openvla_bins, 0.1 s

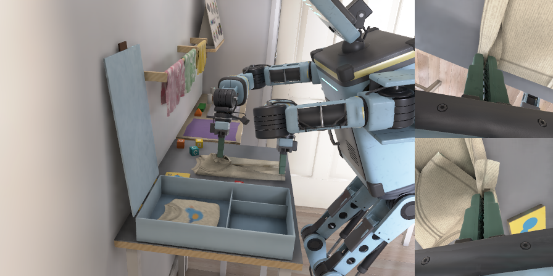R 48 60 1356, -8 100 6, -12 5 -99, 3. L 273 120 1335, -8 100 5, 12 -4 99, 4. Base. Camera 648, 4 -92 -38

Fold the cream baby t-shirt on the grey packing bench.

129 127 135 124 128 127 2 128 127 130 123 128 129 0 128 128 128
